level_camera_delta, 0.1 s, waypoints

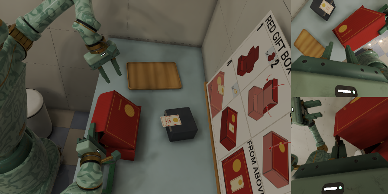R -115 771 475, -8 9 99, 48 88 -4, 2. L -58 669 638, 40 90 -16, -78 25 -58, 40. Base. Camera 919, 7 77 63, 100 -9 0

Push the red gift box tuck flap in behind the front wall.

R506512500499500471498 L500510450516532511500 B500500500
